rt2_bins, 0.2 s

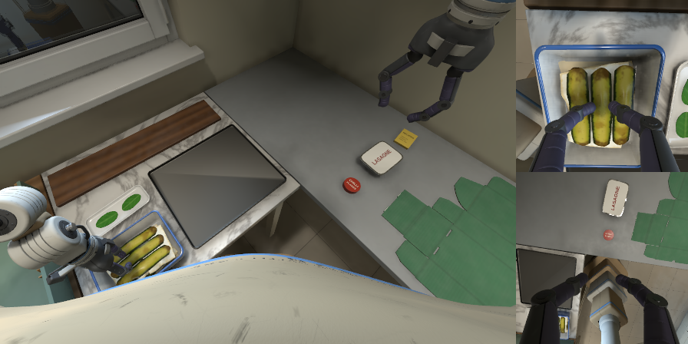R 379 -269 390, 0 0 -100, -69 -73 0, 41, tips 0 -29 146, 0 28 147. L 148 367 62, -1 0 -100, 72 69 -1, 18, tips 0 18 146, 0 -17 147. Base. Head 0 60. Camera 82 1 663, 50 0 -87, 0 -100 0

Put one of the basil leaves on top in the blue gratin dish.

0 128 128 128 128 128 128 172 128 128 128 128 128 128 143 140 144 127 134 126 218 128 128 128 128 128 128 128 128 128 128 128
